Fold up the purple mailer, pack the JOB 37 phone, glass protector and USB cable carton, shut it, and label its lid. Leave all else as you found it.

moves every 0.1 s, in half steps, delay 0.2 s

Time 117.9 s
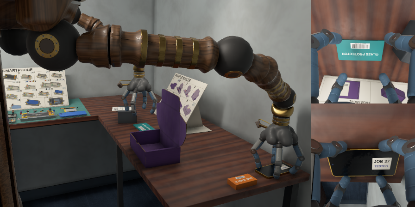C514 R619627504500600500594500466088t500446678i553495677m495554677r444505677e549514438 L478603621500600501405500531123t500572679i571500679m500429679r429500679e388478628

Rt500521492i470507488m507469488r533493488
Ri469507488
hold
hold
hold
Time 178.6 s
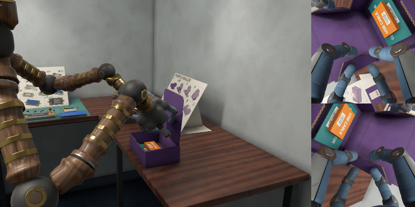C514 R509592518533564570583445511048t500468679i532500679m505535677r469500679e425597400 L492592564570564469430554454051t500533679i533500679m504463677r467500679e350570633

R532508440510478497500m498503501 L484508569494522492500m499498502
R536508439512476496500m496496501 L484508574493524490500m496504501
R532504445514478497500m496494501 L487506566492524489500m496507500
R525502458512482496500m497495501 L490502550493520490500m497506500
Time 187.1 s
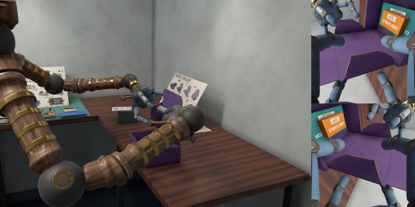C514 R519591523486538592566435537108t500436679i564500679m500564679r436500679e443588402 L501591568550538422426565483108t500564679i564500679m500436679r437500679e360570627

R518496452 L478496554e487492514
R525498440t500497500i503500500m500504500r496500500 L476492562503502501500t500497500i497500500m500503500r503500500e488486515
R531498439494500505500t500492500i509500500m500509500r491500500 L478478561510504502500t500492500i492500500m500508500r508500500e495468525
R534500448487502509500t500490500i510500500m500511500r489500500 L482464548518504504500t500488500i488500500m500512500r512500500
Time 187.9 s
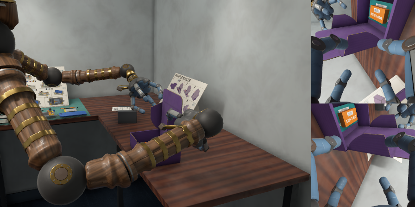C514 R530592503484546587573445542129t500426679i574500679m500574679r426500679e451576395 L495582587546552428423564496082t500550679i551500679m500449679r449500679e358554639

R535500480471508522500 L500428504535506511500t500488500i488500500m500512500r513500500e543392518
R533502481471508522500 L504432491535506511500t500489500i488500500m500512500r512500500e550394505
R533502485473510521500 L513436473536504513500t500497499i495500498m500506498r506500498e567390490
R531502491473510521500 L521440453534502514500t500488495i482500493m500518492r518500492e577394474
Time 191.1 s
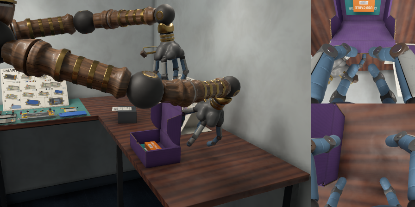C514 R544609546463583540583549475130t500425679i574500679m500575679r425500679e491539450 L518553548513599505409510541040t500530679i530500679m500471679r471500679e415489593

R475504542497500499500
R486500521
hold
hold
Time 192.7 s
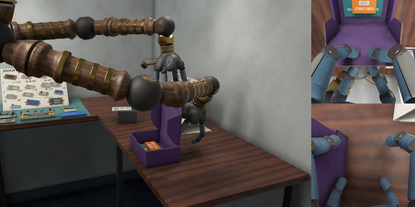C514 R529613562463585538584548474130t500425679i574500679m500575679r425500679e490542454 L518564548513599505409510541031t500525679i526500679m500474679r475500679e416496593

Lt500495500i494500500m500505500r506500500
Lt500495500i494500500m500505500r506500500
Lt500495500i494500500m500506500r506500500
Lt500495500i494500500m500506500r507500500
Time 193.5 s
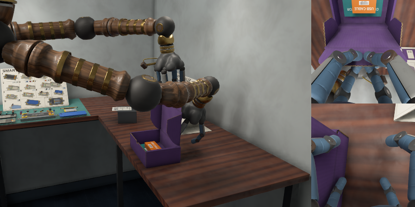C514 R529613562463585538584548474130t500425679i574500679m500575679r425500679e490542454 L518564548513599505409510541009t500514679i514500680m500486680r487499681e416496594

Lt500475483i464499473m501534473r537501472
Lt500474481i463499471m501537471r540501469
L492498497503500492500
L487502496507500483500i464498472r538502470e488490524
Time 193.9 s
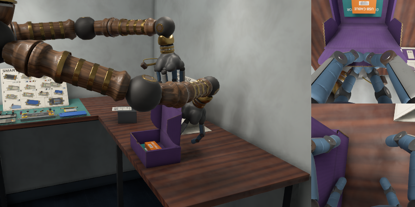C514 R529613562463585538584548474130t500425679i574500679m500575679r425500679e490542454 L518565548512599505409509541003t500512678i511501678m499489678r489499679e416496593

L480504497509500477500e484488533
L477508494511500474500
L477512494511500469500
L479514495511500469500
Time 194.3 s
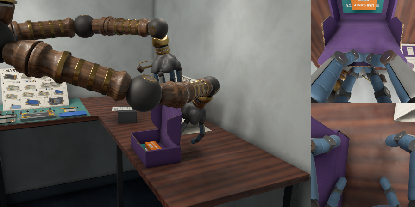C514 R529613562463585538584548475130t500425679i574500679m500575679r426501679e490542454 L516565547525596510411519542003t500511677i511501678m500489678r489499679e411493602

Rr499498500 L482518496513500468500
L482520496514500466500t500476483i465497472m501536471r538503470
L482522496514500466500e491500514
L482524496513500468500
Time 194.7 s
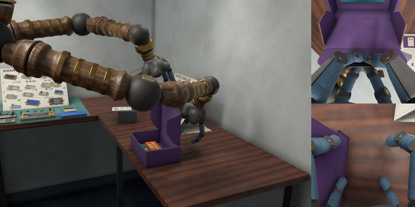C514 R529612562463585538584548475130t500425679i574500679m500575679r426501679e490542454 L512566546548586518418536545003t500511677i510501678m499489678r489499679e407491609

L485526497513498468500
Rr499498500 L485528497513498468500i465496473r538504470
R496498500 L486530498513500468500
L487532498513500468500e510538493
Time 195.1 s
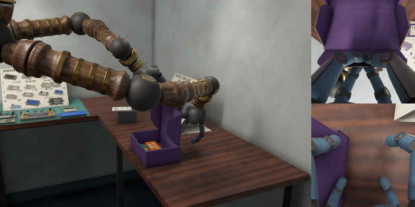C514 R529613562463585538584548475129t500426679i574500679m500575679r426500679e490542454 L510568545567569526429551549002t500511677i510501677m499489678r489499678e406492610

L490532498511500469500e514538484
L493534499511500469500e514540484
Rt500498500 L496534500512500471500e515552481
L498534501512500471500e516554478
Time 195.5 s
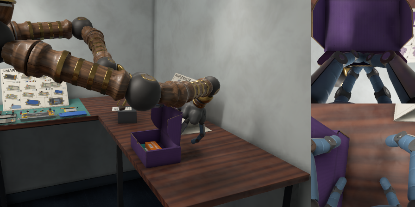C514 R530613562462584538583549474129t500426679i574500679m500575679r426500679e490542455 L507572544582548531443562554002t500511677i510501678m499489677r490499678e408499608

Rr499499500e498502501 L499536503511500474500e515552477
Rt500497500r499500500 L499538503510498477500i464499471r538501470e513550477
L501536502508500480500e512548476
Rr500501500 L502536504506500486500
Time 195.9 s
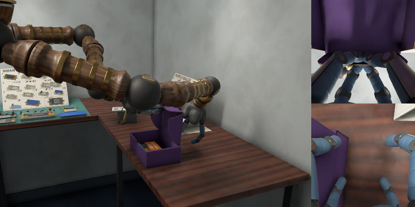C514 R530613562462584538583549473128t500427679i574500679m500575679r425499679e490542455 L507577544590526534458569560003t500511677i510501678m499489678r489498679e411509603

Rt500497500 L502530504503500494500
L502524504502500499500
hold
hold
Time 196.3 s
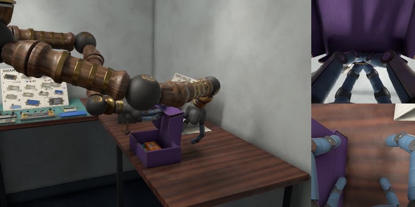C514 R529613562462584538583549473130t500425679i574500679m500575679r425500679e490542455 L507580544593512535468571563004t500511678i510501678m498488678r488497679e413515600

hold
Rt500498499
hold
hold
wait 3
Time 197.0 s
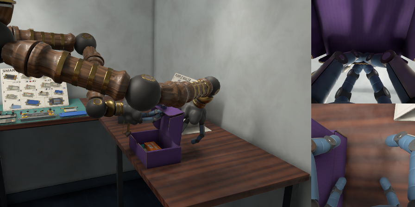C514 R529613562462584538583549474129t500426679i574500679m500575679r425500679e490542455 L507580544593510535468571563004t500511678i510501678m498488678r488497679e413515600

Rt500497499 L491514500
L480514497
R496496500502496495500 L469514493
R496498500t500501500 L463514490e500500500
R495498503501496497500t500502501 L460516489
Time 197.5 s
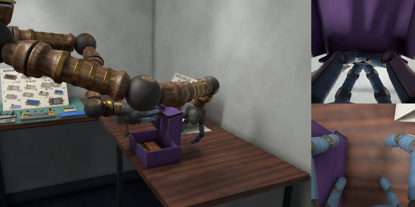C514 R529612562463585538584548475132t500423678i574500679m500575679r425500679e490542454 L504580542593510535468571563004t500511678i510501678m498488678r488497679e412516601

R495498503503494496500 L459516490
R492496502503492496500 L459518490
R491496500502490495500t500501500e503492505 L459522490e499512498
R490496503502490495500 L460524492e500514496
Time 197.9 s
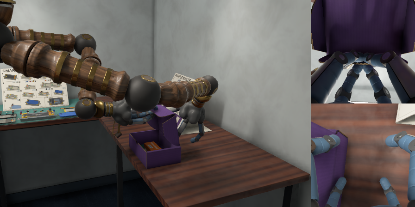C514 R528612562463585538586546480130t500425679i574500679m500575679r425500679e490542454 L496581539593511535468571563004t500511678i510501678m498488678r488497679e413517600

R490494503503490494500 L462526493e500516496
R488494504503488494500 L465528493e500518496
R488494502503486494500 L465530493e498524496
R486494503505486493500 L468530494e499524494
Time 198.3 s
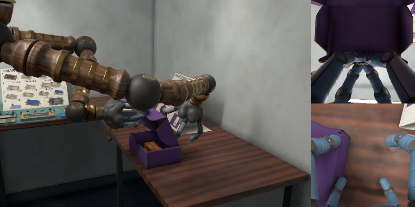C514 R526611563464586537590542488130t500425679i574500679m500575679r425500679e490541453 L487584536593511535468571563004t500511678i510501678m498488678r489497679e413520598

R487494500505486493500 L470532495e499524494
R486496498505486493500 L474534493e499524494
R484494499507486492500 L479534495e500522491
R484494499507484492500 L482532496
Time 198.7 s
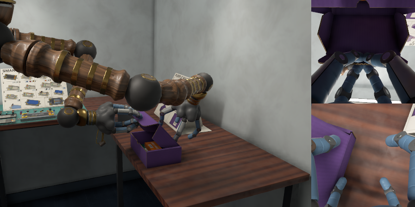C514 R524610563465587536593537500130t500425679i574500679m500575679r426501679e490541451 L481590533593512534468571563003t500511678i510502678m498488678r489497679e413525596

R486496498505486493500 L485532497
R487498498506488495500r499498500 L488530499e493530499
R488498499504490495500t500498500r498498500 L492522502e489530508
R491498500 L496514502
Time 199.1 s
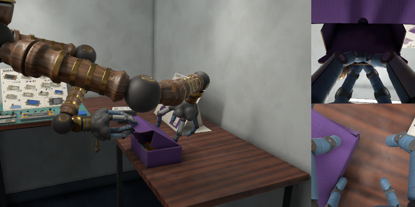C514 R521609563466587537594532512129t500426679i574500679m500575679r426501679e490542448 L476596532593512534468571563003t500511678i510502678m498488678r489498679e413530594

hold
hold
Rr498497499 L502502504t500481487i472499480m501528480r531502478
Rt500501500 L500498504500498504500t500493496i490499494m501510494r511501494
L499496503498498505500t500501500i501500500m500499500r499500500
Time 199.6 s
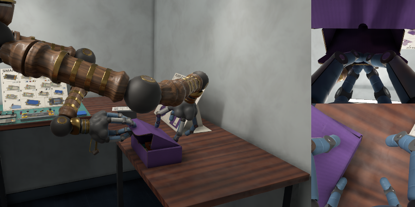C514 R521609563466587536594530515130t500425679i574500679m500575679r426501679e490542448 L476597532593513534467571563003t500511678i510502678m498489677r489498679e412533595

Rr497496500 L497494504498498505500t500501500i501500500m500499500r499500500
L496492502t500501499i501500499m500499499r499500499
L496490500500500504500t500499499i498500499m500501499r502500499
L495494498t500502499i502500499m500498499r499500499
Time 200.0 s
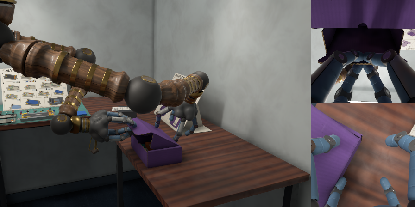C514 R521609563466587536594531515130t500425679i574500679m500575679r425499678e490542448 L476596532592515535465570562008t500514679i513502679m498486678r486498680e412532596

Rr499500500 L493500499499500503500t500509500i510499500m500492501r491501500
Rr500502500 L493508499497500504500t500515500i516498500m501489501r487502500
L495512498497500504500t500505501i506498501m501497501r496502500
Rr501502500 L496514500498500505500t500504501i505499501m501496501r495501500
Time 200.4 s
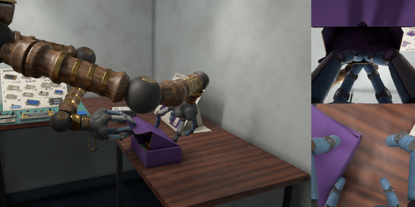C514 R521609563466587536594531514130t500425679i574500679m500575679r424498678e490542448 L475596532592518535463570562019t500520678i518501678m498481678r482498679e411532597

Rt500500501 L496516500498500505500t500506501i507500501m501492501r492501500
L498516501497500506500t500508500i509500500m501489500r490501500
L500518500497500508500t500501500i502500500m501495500r497500500e498498505
L501516502496500509500t500502500i504500500m501493499r495500500
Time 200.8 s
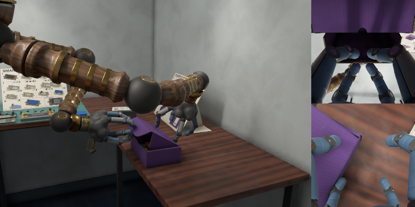C514 R521609563466587536594531514130t500425679i574500679m500575679r424500678e490542448 L474600531591522535460569560036t500529679i527500679m499473679r473500679e410533598

L502516504496500509500t500504500i504500500m501492499r494501500
L505516504497500511500i505500500m501494500r494501500
L507512505495500512500m500499501r495502500
L507510505495500512500r496502501
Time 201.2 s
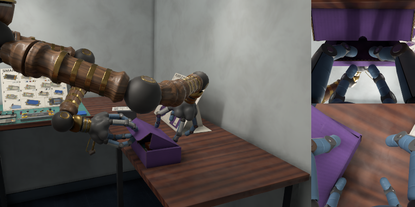C514 R521609563466587536594531514130t500425679i574500679m500575679r425500678e490542448 L475604532589529534455568559049t500533679i533500679m500464678r467499678e410533599

Rt500500499 L507510505496500513500
L510506506495500512500m500502500r501500500
L511504508495500512500m500502500r502500500
L510504506497500511500e498486513
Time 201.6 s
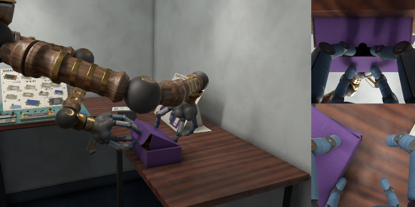C514 R521609563466587536594531514129t500426679i574500679m500575679r425501679e490542448 L477607532586539533449565556051t500535679i535500679m500464679r463500679e408533602

L510504506497500511500r502500500e498486510
R496498500501498497500r500497500 L509504504497500511500
R493498499503498496500 L505506504496500509500r501499500
R490498498503496496500r499496501 L501512502496500509500
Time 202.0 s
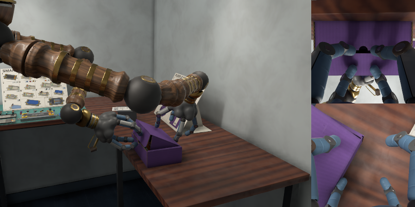C514 R521609563466587536594530515129t500426679i574500679m500575679r426502679e490542448 L479608533583546531444563554049t500535679i535500679m500467678r465501679e408530604

R487498498503494494500 L498516501497500511500m499498501
R486496498504492491500r498495500 L496518500497500511500r500498501
R486498498505492493500r498495500 L494518501496500509500m499497501r499498501
R486498498503494494500 L496516500497500508500
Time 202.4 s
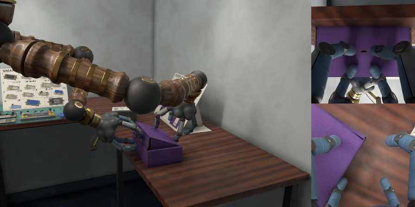C514 R520609562469588537595525520129t500426679i574500679m500575679r427502679e490542445 L479611533579553530440560553048t500535679i535500679m500467678r466501678e407531605

R488498499503496496500r497495500 L496512500498500505500m499497502r498499501e500500500
R490498498502498499500 L498506501499500503500m500496502
R493500499r497494500
Lr497499501
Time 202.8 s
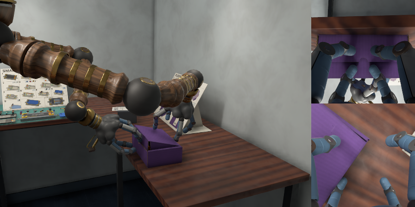C514 R518609562471588537594520526129t500426679i574500679m500575679r426501679e489543444 L477614532577557529437558552049t500535679i535500679m500467678r467500679e407532605

hold
R493500499500502500500r497494500 Lm500495502
R493500499498502496500r497493500 Lr497500501
R491502500496500493500 L498498501r496500501
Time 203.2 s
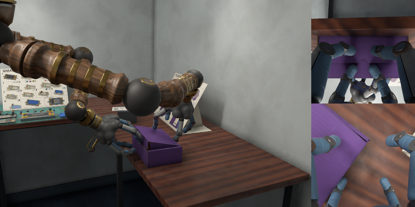C514 R518608562471588537594520527129t500426679i574500679m500575679r426501679e489543444 L477615532577557529437558552049t500535679i535500679m500467678r467500679e407532605

R487504500496498488500r496493499 L493498499m500494502
R485504501494498485500 L489496497
R485506501493500483500e506484503 L484492495
R486508503493500481500t500499501r497495500 L478490493t500497500i497500500m499501501r502500500
